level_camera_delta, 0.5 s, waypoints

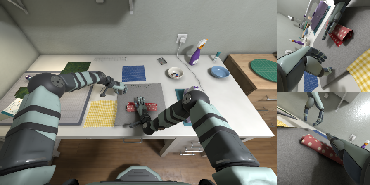R -11 701 395, -36 81 46, 10 -46 88, 25, tips 47 87 63, 23 120 81, 4 129 86, -15 122 82. L -121 629 485, -2 99 16, -99 0 -16, 30, tips 13 -18 104, 18 -60 105, 3 -61 105, -11 -62 102. Base. Head 0 52. Camera 817, 0 79 61, 100 0 0

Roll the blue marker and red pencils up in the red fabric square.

R501493457500500500499t500500500i500500500m500500500r501500500 L500500500500500500501t500500500i500500500m500500500r500500500 B500500500
